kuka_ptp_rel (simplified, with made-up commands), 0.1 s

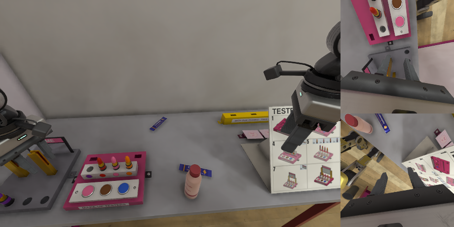R joints 89 77 -66 126 -76 109 -1, 320 -310 253, 0 0 -100, 79 -62 0, 56. L joints 108 69 -111 113 -86 84 105, 394 314 155, 0 0 -100, -89 46 0, 37. Torso joints 405. Base. Camera 126 -10 492, 79 -9 -60, -12 -99 0

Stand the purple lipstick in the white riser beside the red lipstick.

R: PTP_REL {A1 0.02, A2 0.00, A3 0.01, A4 0.04, A5 0.02, A6 0.01, A7 0.05}
L: PTP_REL {A1 -0.09, A2 3.78, A3 0.26, A4 -0.63, A5 -0.84, A6 0.71, A7 -5.03}
